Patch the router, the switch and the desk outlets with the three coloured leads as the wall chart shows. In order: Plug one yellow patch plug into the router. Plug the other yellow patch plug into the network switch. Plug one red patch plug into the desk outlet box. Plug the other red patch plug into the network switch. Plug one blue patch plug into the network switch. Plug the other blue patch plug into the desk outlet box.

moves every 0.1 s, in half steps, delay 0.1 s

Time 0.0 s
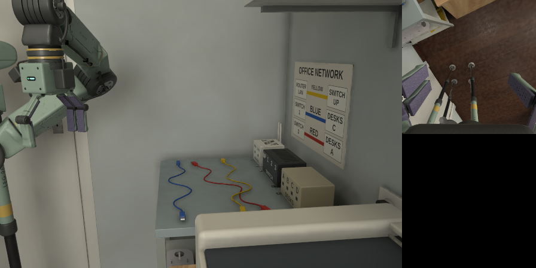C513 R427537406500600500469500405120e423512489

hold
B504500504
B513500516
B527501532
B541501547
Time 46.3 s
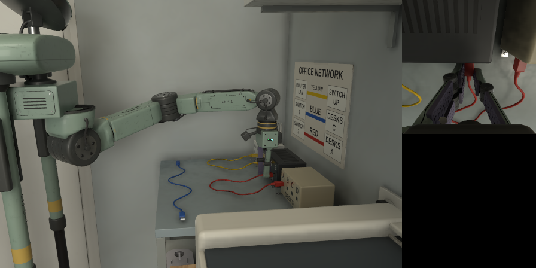C513 R554595512499600500509500400014e468543540

R523500501
hold
hold
R504500501
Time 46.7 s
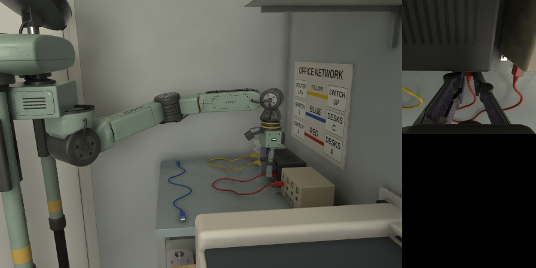C513 R555595512498600500509500400014e470543538

R498500501
R498500501501500496500
hold
hold
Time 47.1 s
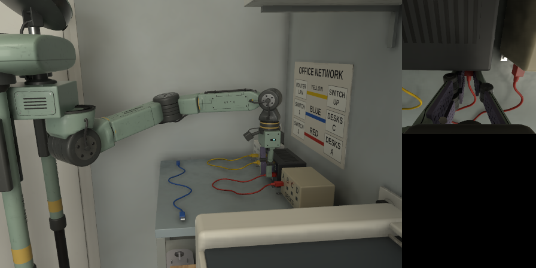C513 R555595512500600500509500400014e469543540

R500500500500500500515
hold
hold
hold
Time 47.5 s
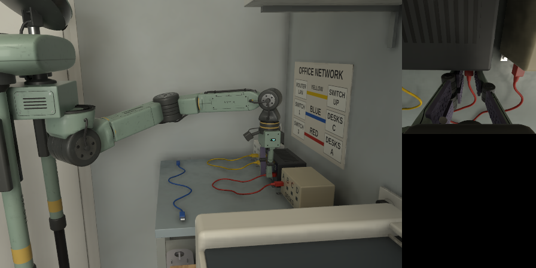C513 R555595512500600500509500400026e469543540

hold
hold
R498498499
R494486500
R485472500500498500500
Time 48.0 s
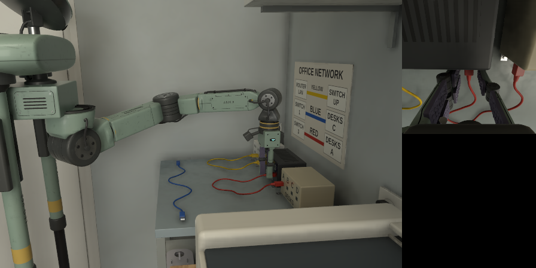C513 R555595512500600500509500400029e469543540

R467460508500490500500
R448458516500480500500
R433466529500468500500e443472538
R428478537498462501500e432480544
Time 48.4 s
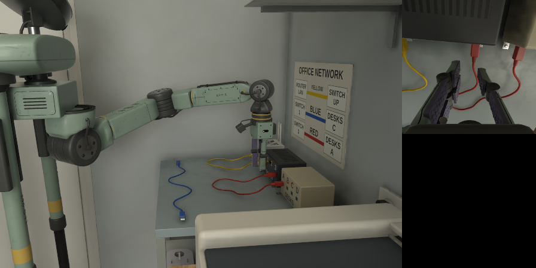C513 R547587514501600500519500402029e464540543

R426490545498460501500e427486543
R428496551499460502500
R429498555501460502500
R431500554501460502500
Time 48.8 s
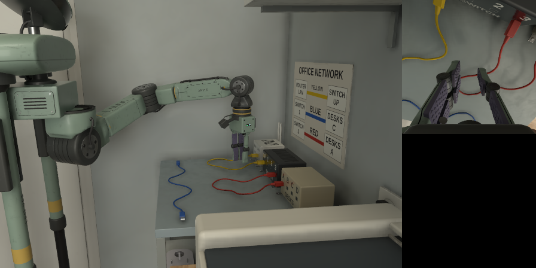C513 R530585525501600500549500413029e445536554

R431502556499460502500e425492527
R430502557499460502500
R430500557500460500500
R431500554500460500503
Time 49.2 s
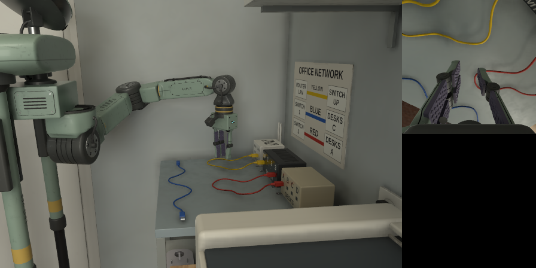C513 R517585535500600500569500428029e433535558

R433500554498460501500
R431500556499460502500e425492508
R430500557501460502500
R431500554501462502500
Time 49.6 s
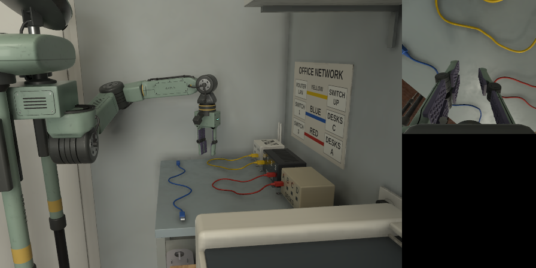C513 R503585547500600500587500451032e416535561

R431500554500462500500
R433502554500460500500
R431510554501460502500e431498492
R435518553499460502500e434500491
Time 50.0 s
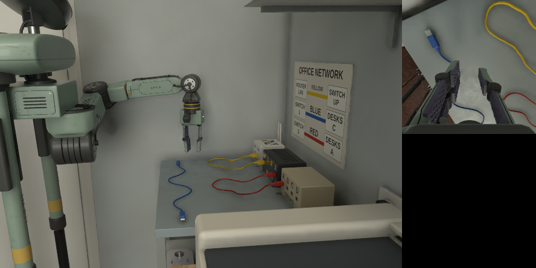C513 R489585558501600500597499477032e400535561

R438528550500462500500e441506491
R444530544500464500500e447508491
R458526534500474500500
R475516520501484502500
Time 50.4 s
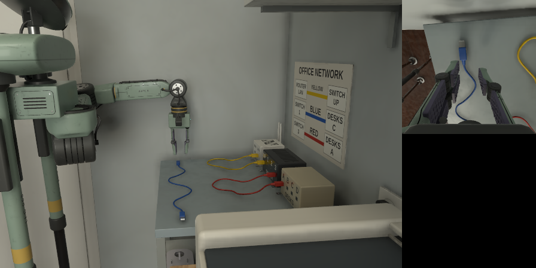C513 R476591568500600500600500504032e387536559

R488508510501492502500
hold
hold
hold
R501516498
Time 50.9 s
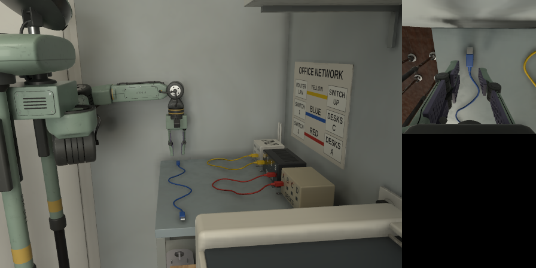C513 R474592570500600500600500509032e385537559

R501530498500500500496
R501542498
R502544499500500500495
R502536499
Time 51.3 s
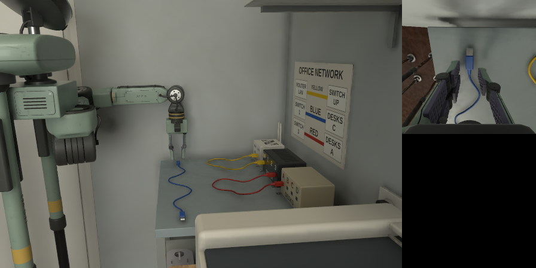C513 R474598570500600500600500509028e385539560

R500526500500500500473
R499514498
hold
R500502500
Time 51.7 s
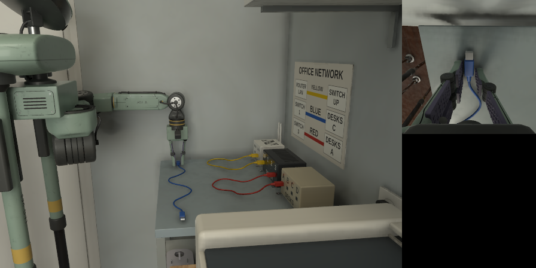C513 R475604569499600500600501509017e385543560

hold
hold
R502486499500502500500e499488498
R506468498500506500500e503480497
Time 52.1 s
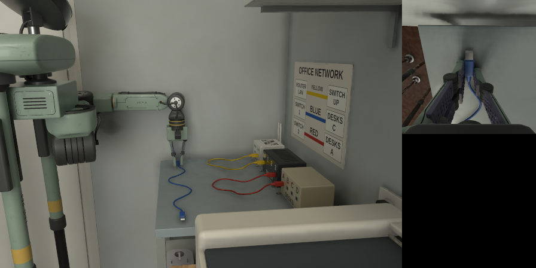C513 R475604569500600500600500509014e385543560

R519452492500518500500e516476499
R530446482500528500500e528478502
R540444480500534500500e541478504
R543448476500538500500e541482504
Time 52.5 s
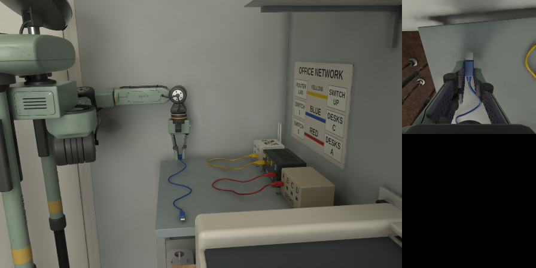C513 R478595568500600500600500497014e388538560

R549460475500540500500e547486504
R552470472500538500500
R558484470500538500500
R562496469500538500500
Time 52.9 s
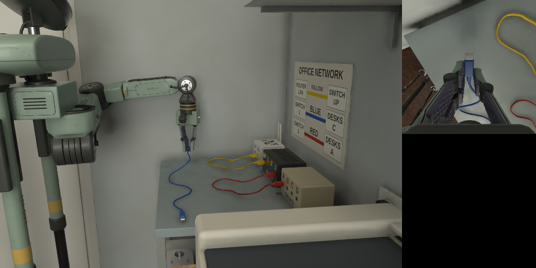C513 R488586562500600500595500470014e398535561

R565502466499540498500
R565502466499540498500e563504502
R565502466500540500500e564498497
R565502466502538499500
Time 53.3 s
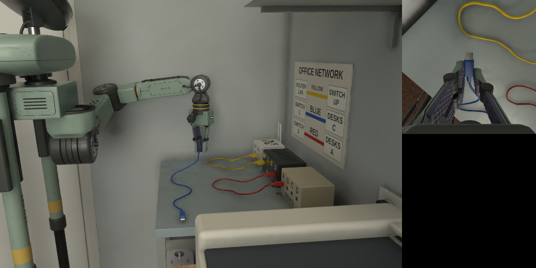C513 R501586556500600500583500445014e411537562

R565504466501538498500
R565502466499538498500
R563502466500538500500
R565502466500540500500
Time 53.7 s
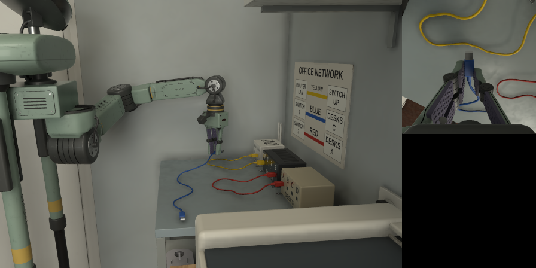C513 R514586549500600500565500424014e425538561

R565504466500540500500e563500481
R565502466499540498500
R565500466501538498500
R563502466501536498500
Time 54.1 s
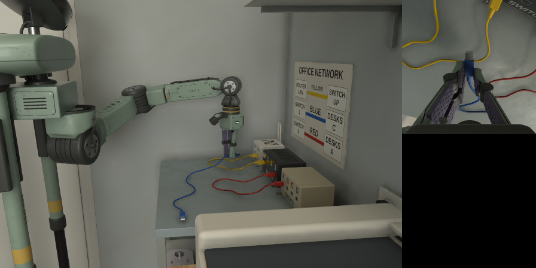C513 R527587541499600500541500409014e440538557

R563506468500536500500
R556512472500532500500
R548524479501526498500
R536534489501516498500e529516487
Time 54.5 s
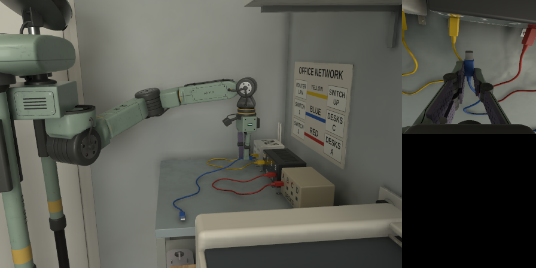C513 R540588535499600499517500401014e453541551

R524536495e517514493
R515528500e509508495
R504516501e502506499
hold
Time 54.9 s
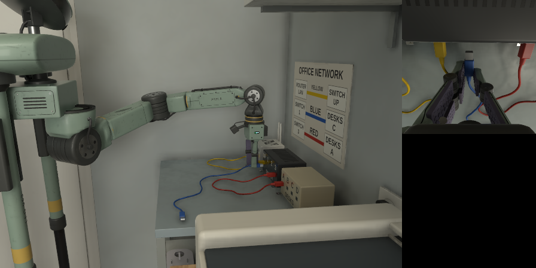C513 R546595533500600500510500400014e457544549

hold
R500500500
R502500499
R509500501
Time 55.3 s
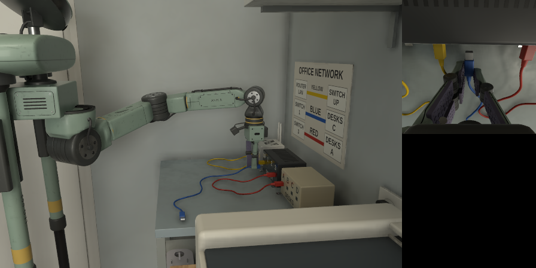C513 R546595533500600500510500400014e457544549

R515500502
R521502502
R523502501
R521500502
